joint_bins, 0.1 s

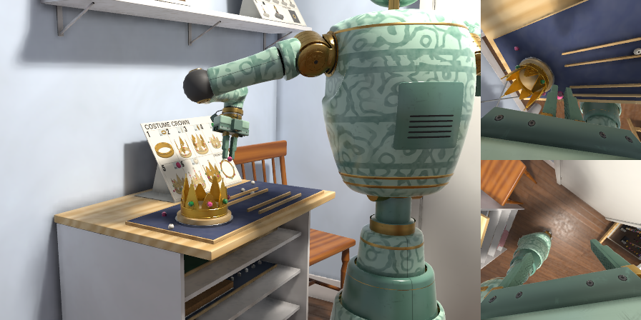R joints 49 86 -24 115 149 -140 82, 351 -448 370, 0 0 -100, 0 -100 0, 110. L joints 31 73 -39 117 123 -134 -75, 305 420 177, -30 16 -94, 28 -93 -25, 14. Torso joints 371. Base. Camera -1296 724 438, 96 -21 -17, -21 -98 0

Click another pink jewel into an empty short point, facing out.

128 128 128 128 128 128 128 255 130 124 124 105 141 117 108 0 128 128 128 128
